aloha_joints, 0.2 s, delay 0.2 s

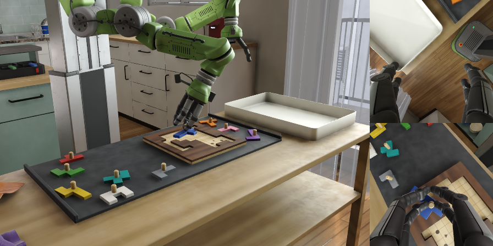R joints -14 28 51 1 116 132 13, 524 -158 103, -34 -36 -87, -68 73 -3, 0, tips 18 -8 146, 18 5 146, -18 12 147, -18 -13 146. L joints 38 -28 87 58 122 154 111, 400 409 216, 9 -7 -99, -85 -52 -4, 126, tips 18 74 147, 18 -74 147, -18 -74 147, -18 74 147. Torso joints 777. Base. Camera 1186 -1064 484, -55 77 -32, 82 58 -2
[0.662, -0.488, 1.524, 1.007, 2.133, 2.689, 1.946, 1.00, 0.018, 0.074, 0.147, 0.018, -0.074, 0.147, -0.018, -0.074, 0.147, -0.018, 0.074, 0.147, -0.239, 0.481, 0.885, 0.019, 2.026, 2.297, 0.226, 0.00, 0.018, -0.008, 0.146, 0.018, 0.005, 0.146, -0.018, 0.012, 0.147, -0.018, -0.013, 0.146, 0.777, 0.000, 0.000, 0.000]

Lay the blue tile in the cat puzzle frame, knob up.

[0.661, -0.487, 1.523, 1.008, 2.133, 2.689, 1.947, 1.00, 0.018, 0.074, 0.147, 0.018, -0.074, 0.147, -0.018, -0.074, 0.147, -0.018, 0.074, 0.147, -0.317, 0.370, 1.008, 0.028, 1.993, 2.196, 0.060, 0.00, 0.018, -0.005, 0.145, 0.018, 0.002, 0.145, -0.018, 0.006, 0.145, -0.018, -0.008, 0.144, 0.777, 0.000, 0.000, 0.000]
